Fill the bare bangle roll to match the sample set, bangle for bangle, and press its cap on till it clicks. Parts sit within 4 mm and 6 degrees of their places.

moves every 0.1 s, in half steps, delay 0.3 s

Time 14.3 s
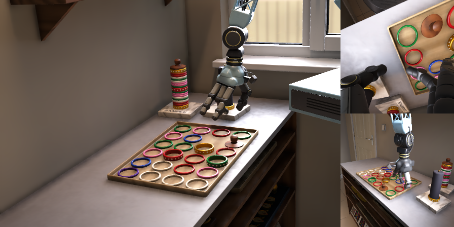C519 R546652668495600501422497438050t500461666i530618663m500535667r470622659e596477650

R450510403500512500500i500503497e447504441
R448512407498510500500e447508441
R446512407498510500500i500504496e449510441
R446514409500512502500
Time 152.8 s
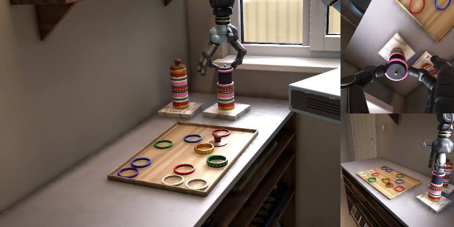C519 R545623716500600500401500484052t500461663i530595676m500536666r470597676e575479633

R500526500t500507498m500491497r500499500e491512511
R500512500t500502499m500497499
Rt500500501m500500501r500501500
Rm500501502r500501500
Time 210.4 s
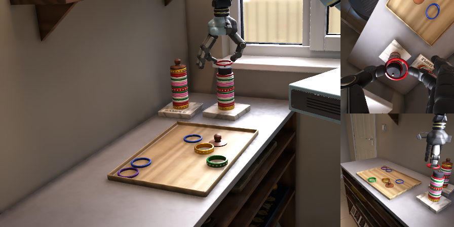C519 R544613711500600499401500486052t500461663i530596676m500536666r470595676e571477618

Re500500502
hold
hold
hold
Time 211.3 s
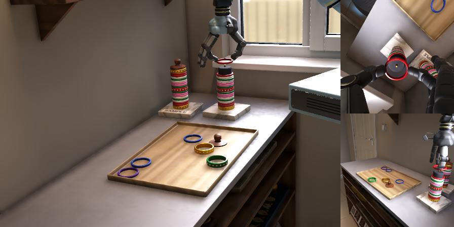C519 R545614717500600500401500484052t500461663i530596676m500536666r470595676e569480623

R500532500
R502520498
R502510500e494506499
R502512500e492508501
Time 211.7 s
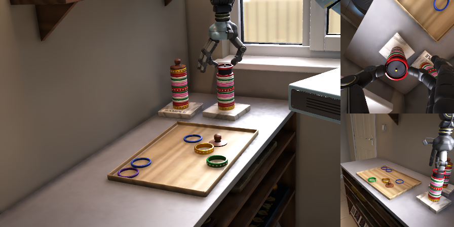C519 R545620717500600500401500484052t500461663i530596676m500536666r470595676e568482625

R500518500t500506498m500491497e494508505
Rt500502499m500497499e495506506
R500504500t500500501m500500501
Rt500499502m500501502
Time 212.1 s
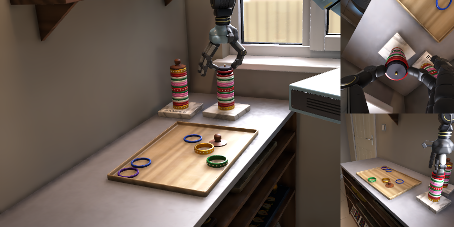C519 R546623717500600500401500483052t500461663i530596676m500536666r470595676e566484626

Rt500499503m500502503
Rt500499503m500502503
Rt500500502
hold
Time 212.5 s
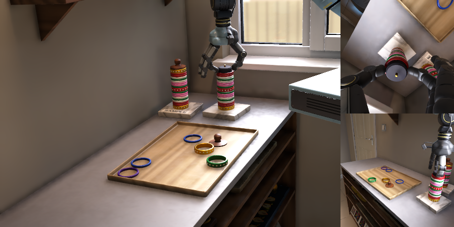C519 R546625717500600500401500483054t500459665i530596676m500537668r470595676e566485627

hold
hold
R498504480t500501499
R496508453t500499500m500501501
R487518425t500498504i500505497m500505507r500505497
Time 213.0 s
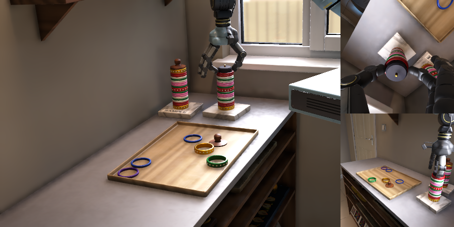C519 R546624717500600500401500483056t500459667i530596676m500538670r470595676e566485627

R478530406t500496508i500515492m500508508r500516491e497486448
R473536397t500495508i500517491r500520488e491490445
R471538397t500495505i500521487r500519488e491494447
R471538399i500515490m500501501r500515489e490498451
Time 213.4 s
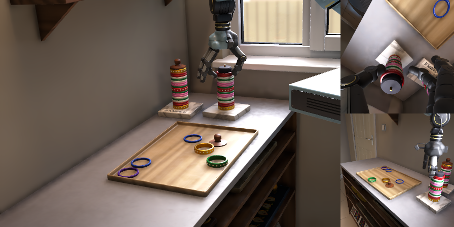C519 R544627705500600500401500483061t500458668i530597675m500542674r470597675e566482622

R469540399t500497501i500511491e488500453
R466540401r500506495e486504455
R468540401i500504496e486506455
R468540401i500505496r500502498e484508454
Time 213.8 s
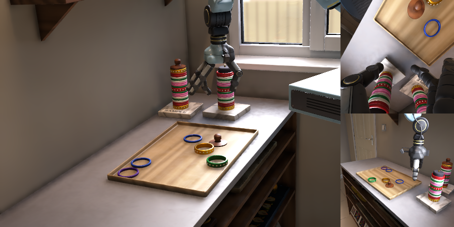C519 R537636683500600501401500484072t500452675i530621661m500547678r470620661e564481610

R466540401e484510454
R466542401e482514454
R466540403i500501499e482516454
R466540403e482518452
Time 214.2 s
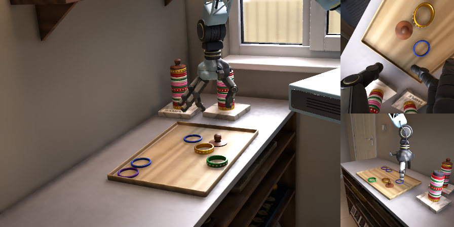C519 R529646658501600501401501484073t500450676i530624658m500547678r470624657e560483597

R466540403e482520452
R469532413e484518456
R474524427e489514463
R480518448e492510475
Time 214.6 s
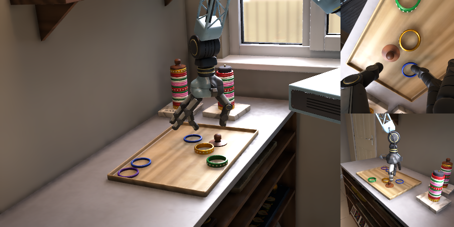C519 R522654639501600501401501484073t500450676i530625657m500547678r470624657e556486588

R487512467e495506486
R495504484e499502494
Re502500500
hold
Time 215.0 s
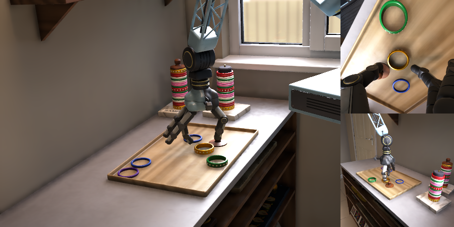C519 R517659625501600501401501484073t500450676i530625657m500547678r470624657e553489579

R500500502
hold
hold
hold
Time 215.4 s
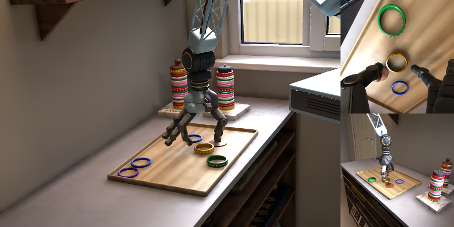C519 R517660624500600500401500483073t500450676i530625657m500547678r470624657e553490579

R500518500
R500536498
R500536500
R500522500e487514511
R502510500e494506505
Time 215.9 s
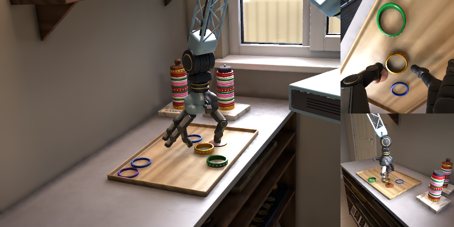C519 R517662624500600500401500484073t500450676i530625657m500547678r470624657e552491579

Rm500501500e496504502
hold
Rt500505495m500496495
Rt500506493m500494493
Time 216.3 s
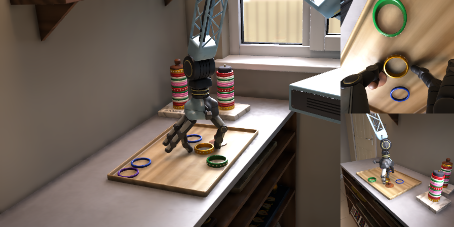C519 R517666624500600500401500484073t500450676i530625657m500547678r470624657e549493582

Rt500506493m500494493
Rt500504494m500497495
Rt500502501i500498501m500496501r500499502
Rt500503502i500494505m500493502r500496504
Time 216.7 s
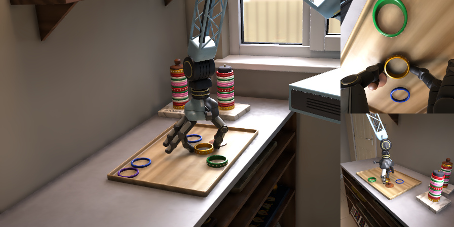C519 R517667624500600500401500484065t500454671i530625657m500543673r470624657e549494582

R500498500t500503503i500493506r500493506
Rt500505499i500492506m500492498r500493506
R500496500i500492506r500492506
R500492500i500492506r500492506
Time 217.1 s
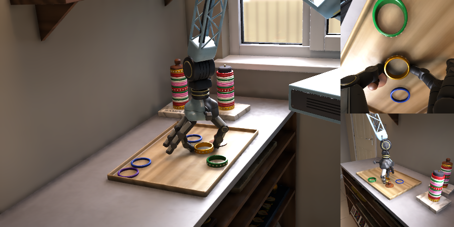C519 R517667624500600500401500484064t500455670i530621660m500542673r470623659e549494582

R500486500i500492505r500492506
R502482500i500492505r500492505
R502478500i500492505r500492505
R500476500i500492504
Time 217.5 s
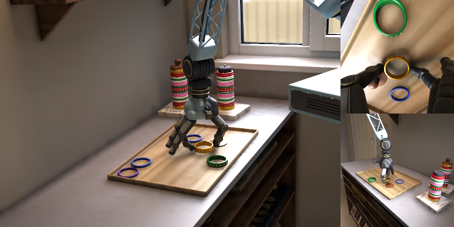C519 R517665624500600500401500483063t500455670i530612667m500542672r470613666e549493581

R500482500r500494503
R500492500
hold
Rr500498501
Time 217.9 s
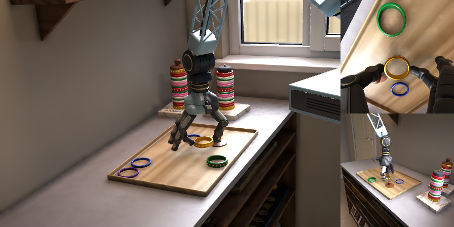C519 R517660624500600500401500483063t500456670i530601673m500542672r470604672e553490579

hold
R502488502500498500500e506494495
R503466508500496500500e521480492
R508442525500494500500e534466499
R516426548500490500500e543458510
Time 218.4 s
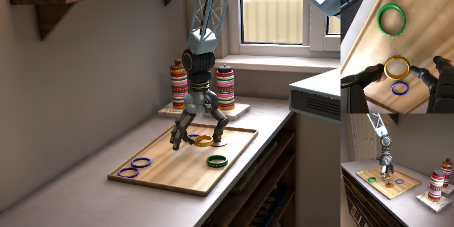C519 R517660624500600500401500483063t500456670i530600673m500542672r470600673e553490579

R520422568498488500500e546458524
R523426580500486500500e541464534
R527434587500486500500e535470537
R528442591500488498500
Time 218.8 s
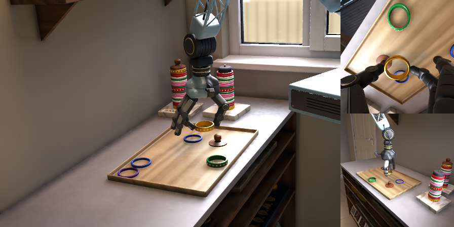C519 R519647631500600500403500477063t500456670i530600673m500542672r470600674e560483579

R528448593500488498500
R528452595500486498500
R528454597500486500500
R530458599502488500500e514492543
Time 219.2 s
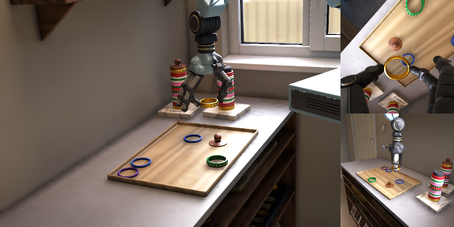C519 R525633650500600500405500467063t500456670i530600673m500542672r470600674e568476588

R530460599502488500500e508498541
R532464599500488498500e506502547
R531468603500486498500e505504553
R531472605502486500500e501506554
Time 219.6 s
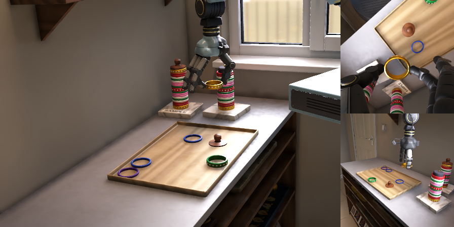C519 R531623672499600500409499458063t500456670i530600673m500542672r470600674e573473599

R529476603502488500500e499510556
R529480603502488500500e499514560
R530486599500488500500e497518558
R527492587500490500500e495518552
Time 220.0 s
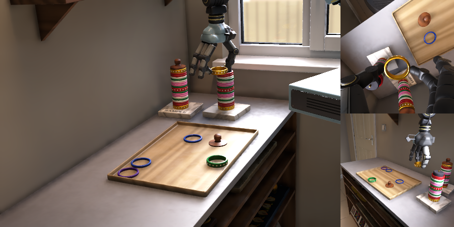C519 R538616694500600500414500448063t500456670i530600673m500542672r470600674e575473610

R520496566502492500500e498514542
R514500543502494500500e500510528
R508500525e499506514
hold
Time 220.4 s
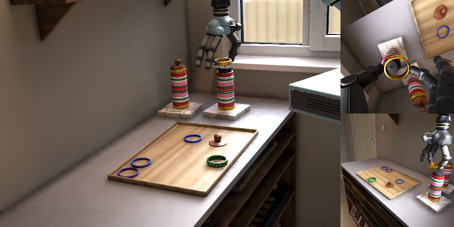C519 R544613716500600499420500441063t500456670i530600673m500542672r470600674e574478625

R500498502
hold
R500500500
hold
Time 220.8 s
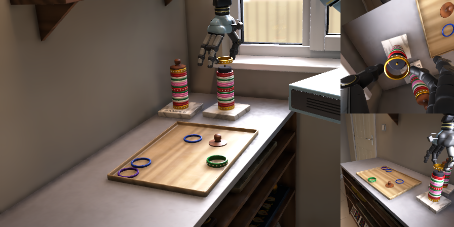C519 R545614719500600500420500440063t500456670i530600673m500542672r470600674e574479628

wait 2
R502516498
R502532498
R500538500
R500534500
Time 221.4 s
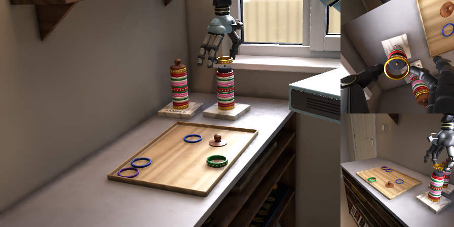C519 R545613719500600500420500440063t500456670i530600673m500542672r470600674e574479627

R500522498
R500510500t500503499m500494498
R500504500t500501500m500498500
Rt500500501m500500501
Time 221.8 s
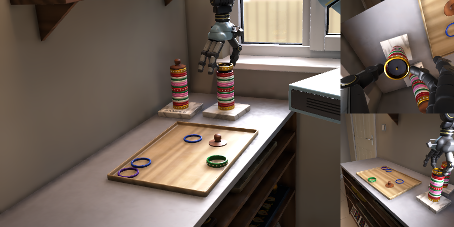C519 R545621719500600500420500440063t500456670i530600673m500542672r470600674e572481630

Rt500499502m500501502
Rt500499502m500501502
Rt500499503m500501503
Rt500497505m500503505
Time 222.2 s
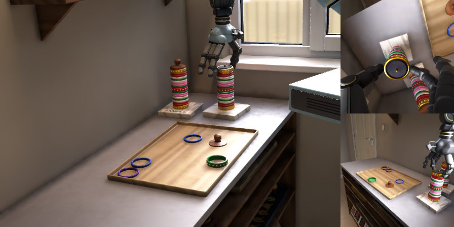C519 R545623719500600500420500440065t500455670i530600673m500543672r470600674e571482631

Rt500497504i500505498m500503504r500504498
Ri500513493r500514492
Ri500515491r500516490
Ri500516489r500516489
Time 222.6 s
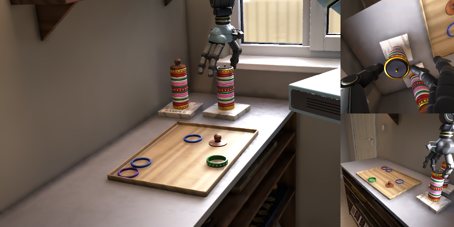C519 R545622719500600500420500440069t500453673i530600673m500545676r470600674e571482631

Ri500513490r500512491
Ri500509493r500509493
Ri500505496
Ri500503498r500502498
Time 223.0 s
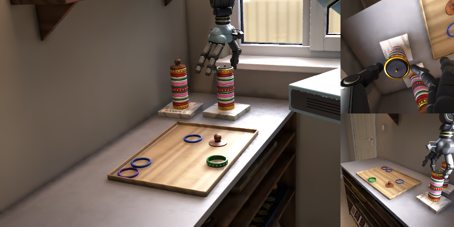C519 R545622719500600500420500440074t500450676i530615665m500547678r470615665e571482631

R502498496
R512498483e505492486
R519498466t500502499m500498499e512482477
R523504438t500505494m500495494e519472466
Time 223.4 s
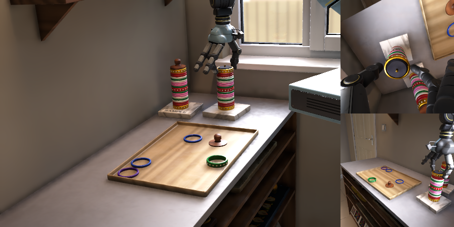C519 R545622718500600500420500440074t500450676i530625657m500547678r470624658e571482631

R524514414t500509489m500492489e522468456
R512524403t500510485m500490485e516476453
R500532404t500511487m500490488e508484457
R492538409t500509491m500491493e497492462
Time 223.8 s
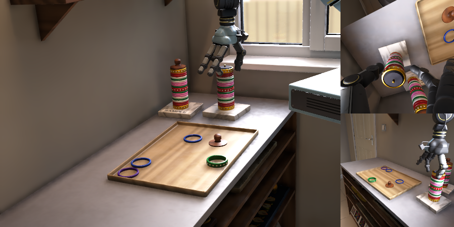C519 R550623708500600500420500440066t500454673i530623659m500543675r470622660e574478626

R486540410m500497497e491496465
R480542410t500503498m500498499e487500469
R476546412t500498505m500497499e483506470
R473548415t500494508i500499501m500493498r500501499e478510472
